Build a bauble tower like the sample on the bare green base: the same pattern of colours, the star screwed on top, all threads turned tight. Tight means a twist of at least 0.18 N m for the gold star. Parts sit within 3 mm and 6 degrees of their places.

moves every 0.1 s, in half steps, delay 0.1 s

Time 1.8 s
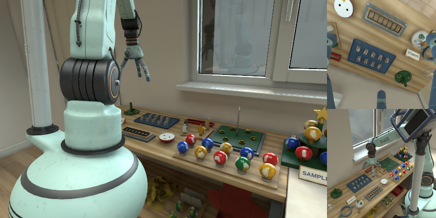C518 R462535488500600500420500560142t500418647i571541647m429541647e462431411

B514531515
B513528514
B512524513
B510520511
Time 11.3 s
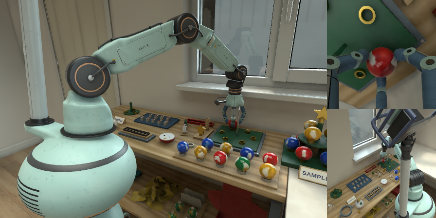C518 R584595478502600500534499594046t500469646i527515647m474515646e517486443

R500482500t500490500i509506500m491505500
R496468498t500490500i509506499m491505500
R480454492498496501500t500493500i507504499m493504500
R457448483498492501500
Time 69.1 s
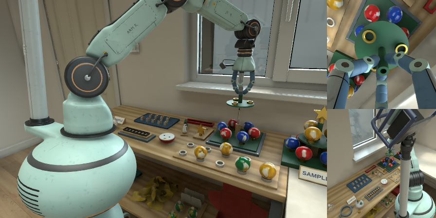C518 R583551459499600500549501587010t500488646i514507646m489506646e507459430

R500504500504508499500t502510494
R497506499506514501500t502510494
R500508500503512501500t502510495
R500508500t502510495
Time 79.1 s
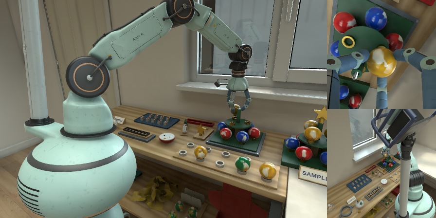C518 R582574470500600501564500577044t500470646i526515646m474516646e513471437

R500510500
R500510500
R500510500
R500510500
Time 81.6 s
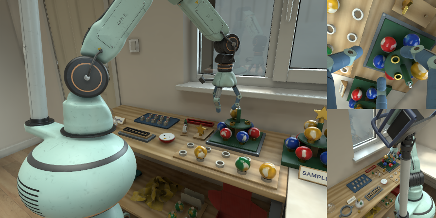C518 R559565445500600501564499577068t500458647i536521646m464521647e496447426

R437548434497500499500
R438552436
R441552436
R443552440
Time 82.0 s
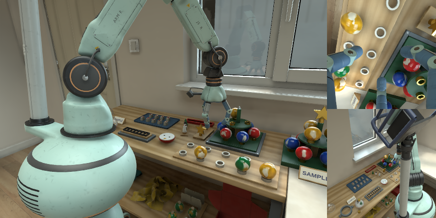C518 R545575431501600500564500577068t500458647i536521646m464521647e493443422

R446550445
R453544452
R467534465
R479524476
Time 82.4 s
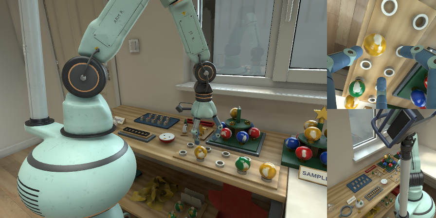C518 R534586419500600500564500577068t500458647i536521646m464521647e495444418

R489512488
hold
hold
hold
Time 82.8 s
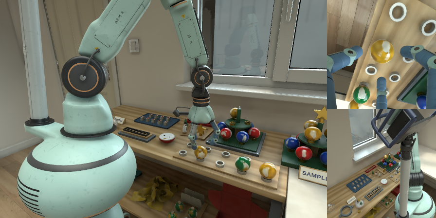C518 R532588417500600500564500577068t500458647i536521646m464521647e497445418

R499522503t500505500i496497500m504497500
R501544504499500503500
R502544503t500505500m504497500
R501534502t500505500i496498500m505498500
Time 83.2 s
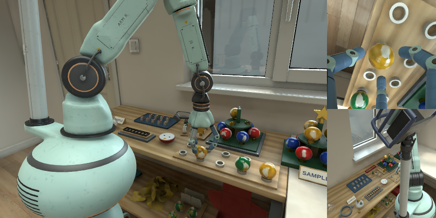C518 R532594417499600499564501577060t500462647i533519647m467519647e501449419

R499520498t500505500i496498500m505498500
Rt500505500i496498500m505498500
R500500500t500505500i496498500m505497500
Rt500505500i496498500m505497500
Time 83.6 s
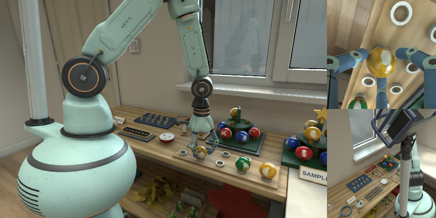C518 R532598417499600499564501577050t500468647i529517647m472517647e505452419

Rt500500499i496498500m500499500
Rt500500499i496498500
Rt500505499i497498499m505496498
Rt500511497i491495496m513493495
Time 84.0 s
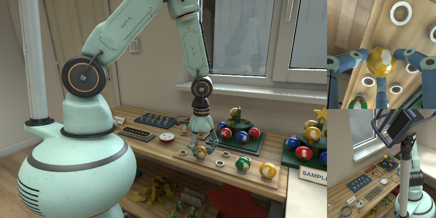C518 R532598417499600499564501577048t500468646i526515647m471516647e505452419

R500496500t500516496i486491494m519490493
R500482500t500515495i484490493m519489492
R504466499
R526452495502504499500
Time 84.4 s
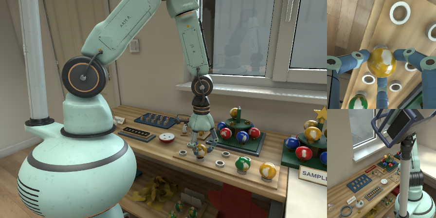C518 R532595417499600499564501577044t500470647i526515646m474516646e504451419

R549446491502508499500
R569444495500510500500i484491493m517488493
R580446502500512500500
R589446510500512500500
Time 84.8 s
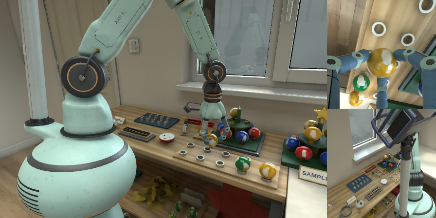C518 R544583416500600500569500573044t500470647i526515646m474516646e499446416

R588450520500510500500
R588452530500512500500
R585456537500512500500
R583460545502512499500
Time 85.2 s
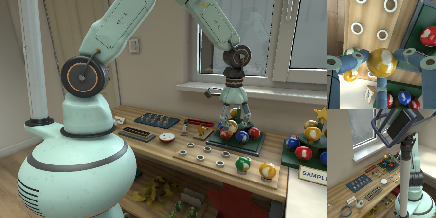C518 R564572421499600500575501566044t500470647i526515646m474516647e501448416

R580466555502510499500
R575472565502510499500
R571480573502512499500
R562496581502512499500
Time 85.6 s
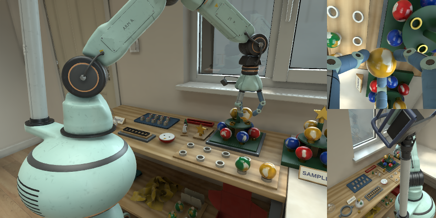C518 R581565434499600501581500559044t500470647i526515646m474516647e507455420

R551512584502510499500
R537528577502510499500
R524538561502508499500
R514540539502506499500
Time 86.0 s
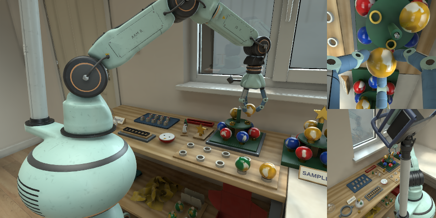C518 R591568452499600501585501552044t500470647i526515646m474516647e515467427

R508534519502504499500
R503520508
hold
hold
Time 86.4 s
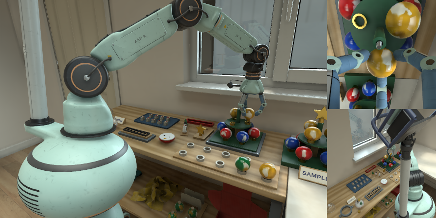C518 R592574456499600501586500550044t500470647i526515646m474516647e518474430

R500500500
R500504500500502500500
R497508499
R497512499
R500512500
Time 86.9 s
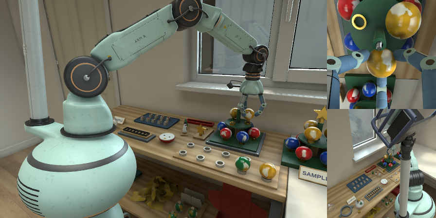C518 R592575456499600502587500550044t500470647i526515646m474516647e518474430

R500510500501500502500
R500510500
R500508500
R500506500
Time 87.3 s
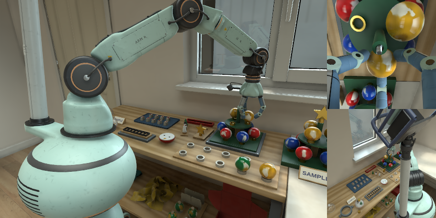C518 R592577456499600502587500550044t500470647i526515646m474516647e519476430

hold
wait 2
Rt500507498i492495497m509494497
R500498500t500501500i499500500m501500500
Rt500498500i502501500m498501500
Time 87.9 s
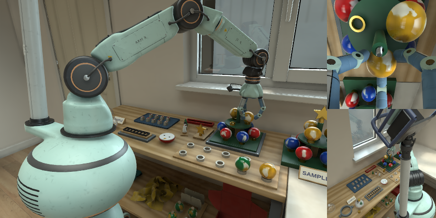C518 R592578456499600502587500550044t500470647i526515646m474516647e519476430

R500494500t500496500i503502500m497502500
R500482500t500489500i509505500m491505500
R499466496t500489499i510505500m491505499
R497450481t500492499i507504500m493503499
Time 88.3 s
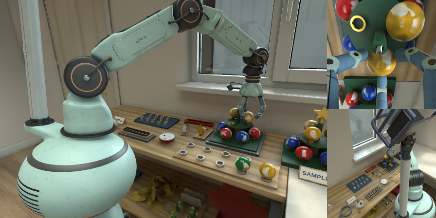C518 R592576456499600502587500550053t500465647i529517646m470518647e519475430

R494442463t500498500m497501500
R489454433497500499500
R487478408
R484502397
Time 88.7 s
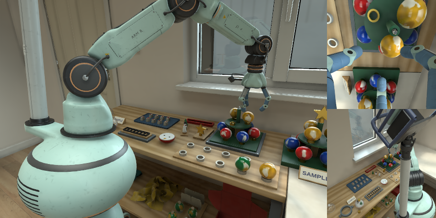C518 R591565447499600501587500550068t500458647i536521646m463522647e515466426

R486518396
R485528399
R485534402
R484540405497500499500
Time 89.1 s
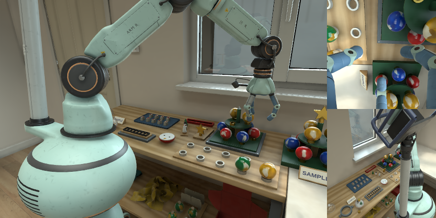C518 R587568424499600501587500550068t500458647i536521646m463522647e514461416

R484544405
R484548405
R485548406
R488544417497500499500
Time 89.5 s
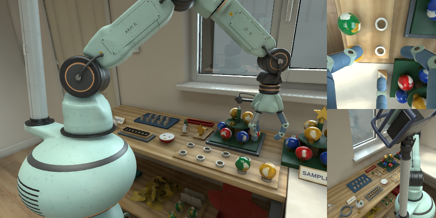C518 R584578403499600501587500550068t500458647i536521646m463521647e516461407

R489538433
R493532450
R494524466
R498512482
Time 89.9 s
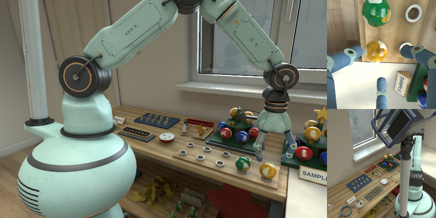C518 R582587388500600500587500550068t500458647i536521646m463521647e519465399

R498504494
hold
hold
R501522502t500505500i496497500m504497500
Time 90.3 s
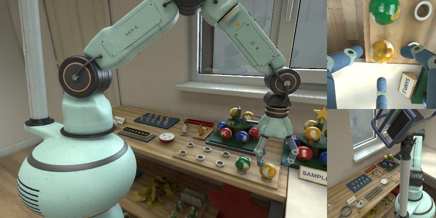C518 R581588385500600500587500550068t500458647i536521646m463521647e519466398

R501542502
R501544502t500505500m505497500
R500534500t500506500i496498500m505497500
R500520500t500506500i496498500m505497500
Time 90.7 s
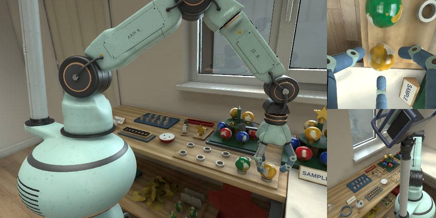C518 R581595386499600500587501550060t500463647i533519646m467519647e522470398

Rt500506500i496498500m505497500
Rt500506500i496498500m505497500
Rt500501500i496498501m505497500
Ri496498500m501500499
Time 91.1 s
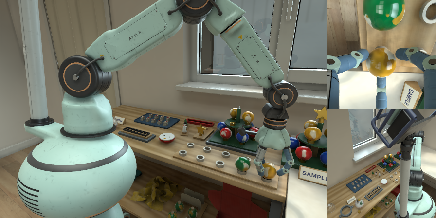C518 R581598386500600500587501550049t500469647i529517646m472516647e523471398

R500500500i496498500m500500499
Rt500505498m505497498
Rt500511497i491495497m512493497
R500498500t500515495i485491493m519489493
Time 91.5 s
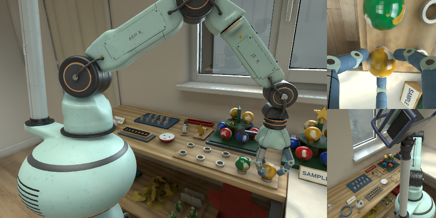C518 R581598386500600500587500550047t500469647i526515647m472516647e523471398

R500482500t500515495i483490492m519488492
R499466503
R497452521500498500500
R496446544i484491493
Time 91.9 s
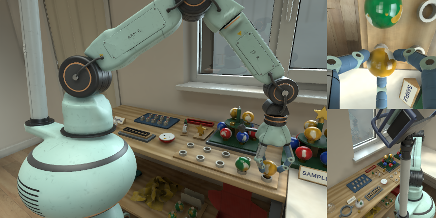C518 R581594386500600500587500550044t500471647i526515646m473516647e522469398

R494448567500496500500
R492454582
R492462589501498502500
R492466592501496502500
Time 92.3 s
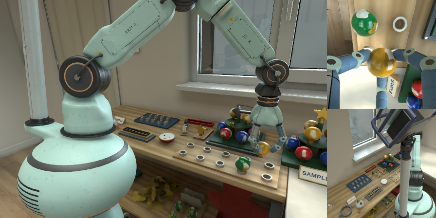C518 R580583399500600499586500552044t500471647i526515646m473516647e516461406

R493470594
R491474598502496499500
R491478595
R491480595503496501500
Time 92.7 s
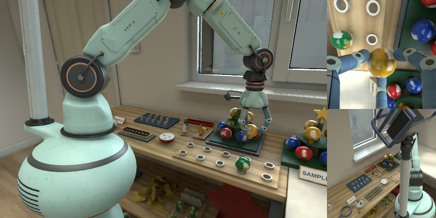C518 R578576420500600500584500554044t500471647i526515646m473516647e511457415

R491484598
R491490598501496502500
R491496588
R492502575502498499500
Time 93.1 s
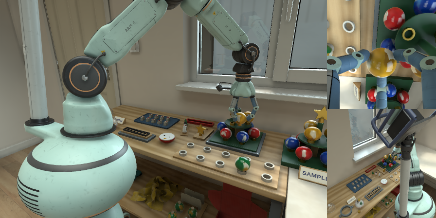C518 R576572441500600500583500556044t500471647i526515646m473516647e508458425

R495508554502498499500
R497510536
R498508518
R501502504
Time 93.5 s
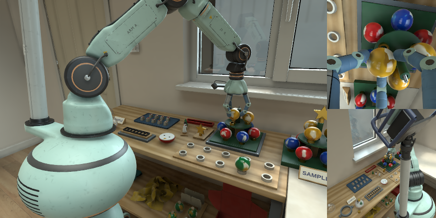C518 R575573454500600500582500557044t500471647i526515646m473516647e508460430

hold
hold
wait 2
R500502500
R500506500
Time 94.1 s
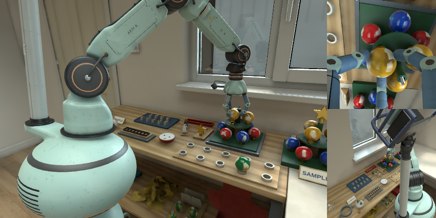C518 R575574455500600501582500557044t500471647i526515646m473516647e508460431

R500506500
R500506500
R500508500
R500510500
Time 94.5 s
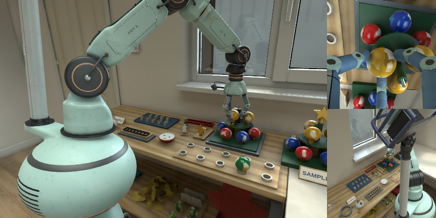C518 R575575455500600501582500557044t500471647i526515646m473516647e508461431

R500510500
R500510500
R500510500i483491493m517488493
R500508500
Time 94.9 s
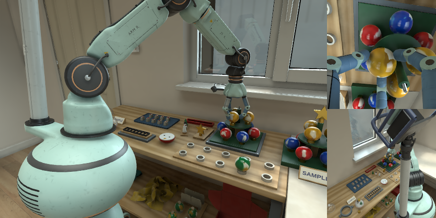C518 R575577455500600501582500557044t500471647i526515646m473516647e509462431

hold
R500502500
hold
R500502500
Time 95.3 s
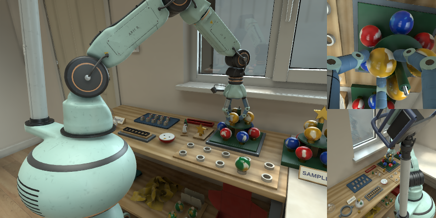C518 R575578455500600501582500557044t500471647i525515646m473515647e509462431

hold
Rt500507498i492495497m509494497
R500500500t500499500i500500501m501500500
R500498500t500498500i502501500m498501500
Rt500496500i503502500m497502500
R500492500t500494500i505503500m495503500
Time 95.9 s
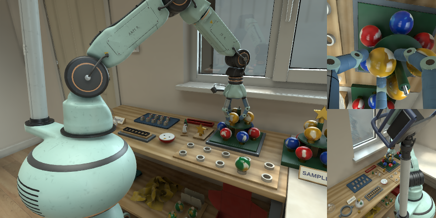C518 R575578455500600501582500557048t500468647i527516647m471516647e509462431

R500478500i505503500
R496460501500496500500t500497500i503502500m498501500
R489442502500490500500
R470446513500484500500
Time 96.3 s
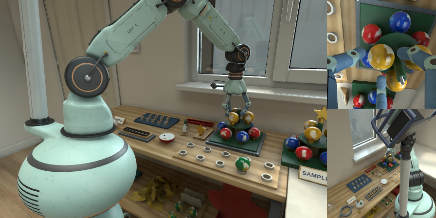C518 R574572455500600501581499559058t500463647i532519647m467518647e507460431

R445468525500482500500
R430498532498482501500
R427526534498480501500
R430548532500480500500
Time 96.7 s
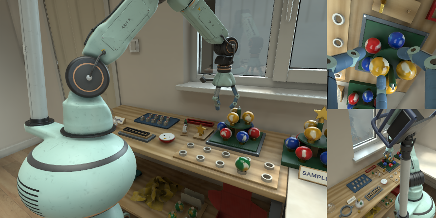C518 R562567460500600500572500570058t500463647i531519647m468518647e499452431

R433560530500480500500
R441558527498482501500
R448554523499484503500
R459546518501486502500
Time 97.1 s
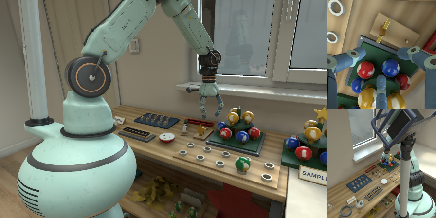C518 R548579466500600499561500579058t500463647i531519647m468518647e496452437

R473534513502490499500
R483520507500494500500
hold
R500502500
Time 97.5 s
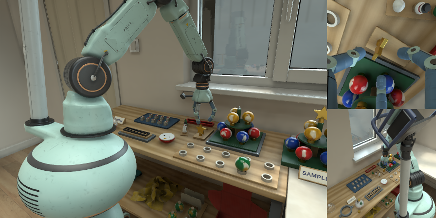C518 R542586469500600500555500583058t500463647i531519647m468518647e496455440

hold
R500500500
R500502500t500506500i496497500m505497500
R500508500
R500514500t500506500i496497500m505497500
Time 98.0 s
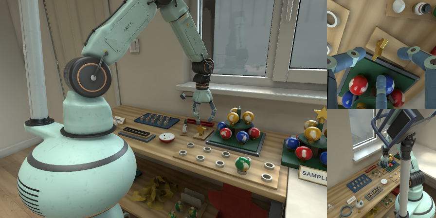C518 R542586469500600500556500583057t500464647i531518647m468518647e496455441

R497518499t500506500i496497500m505497500
R497520499t500506500i496497500m505497500
R498522501t500506500i496498500m505497500
R500522500500502500500t500506500i495498500m505497500
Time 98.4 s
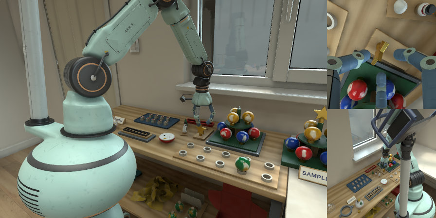C518 R542590469500600500556500583042t500472647i526515647m475514647e498457442

R500522500t500506500i495498500m505497500
R500520500t500506500i496497500m505497500
R500516500t500506500i496497500m505497500
R500510500t500506500i496497500m505497500
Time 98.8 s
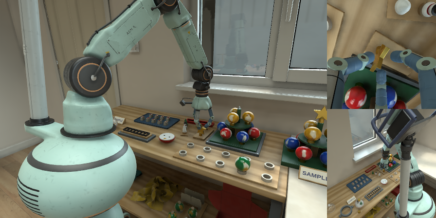C518 R542595469500600500556501583029t500479647i521512647m480511647e500460443

R500508500t500506500i495498500m505497500
Rt500506500i495498500m506497500
Rt500506500i495498500m506497500
Rt500500499i495497500m503498500
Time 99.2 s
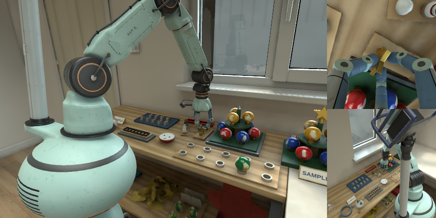C518 R542596469500600500556501583017t500486647i516509647m486508647e501461444

Rt500499499i495497500m500499499
Ri495496500
Ri495496499m500500499
Ri494496499
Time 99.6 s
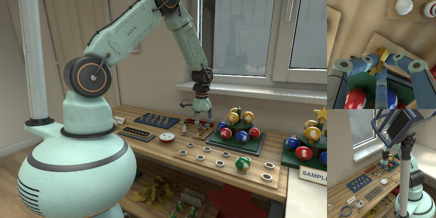C518 R542596469500600500556500583013t500485647i511507647m487507647e501461444

Rt500502499i497498498m502499499
Rt500507497i494496496m507496496
Rt500511495i490493493m512493493
Rt500513494i488491492m513492493
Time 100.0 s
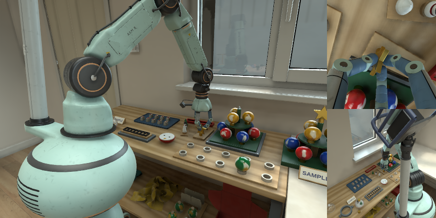C518 R542596469500600500556500583009t500485647i508506647m489507646e501461444

R500492500m508493495
R500474500i491491493
R500460500500490500500m506493496
R503452498500472500500i491490493
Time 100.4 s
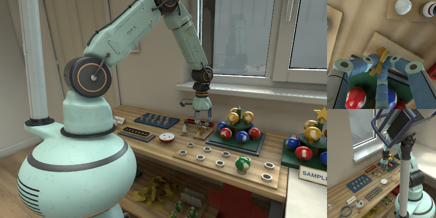C518 R542594469500600500556500583004t500487646i506506646m493506644e499460443

R509450496500456500500t500511495i489492493m509493495
R517446496500448500500
R524446496500444500500
R530448494500444500500
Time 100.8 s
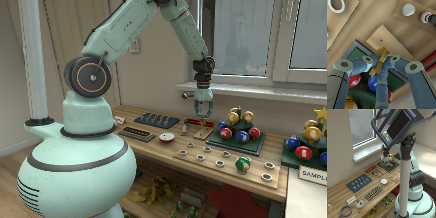C518 R544583468500600500529500596004t500486647i506505645m493505645e496453439

R533450492500444500500
R538452492500444500500
R540454492499444498500
R544456490499444498500
